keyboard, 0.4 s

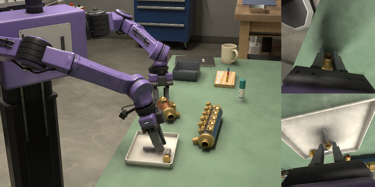R 58 690 1264, 34 94 -5, 19 -1 98, 30. L 79 698 1632, 4 97 -23, 98 0 17, 30. Camera 1519, 0 37 93, 100 1 0

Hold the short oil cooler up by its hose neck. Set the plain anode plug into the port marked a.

R> d1 f4 L> d1 f2 s2
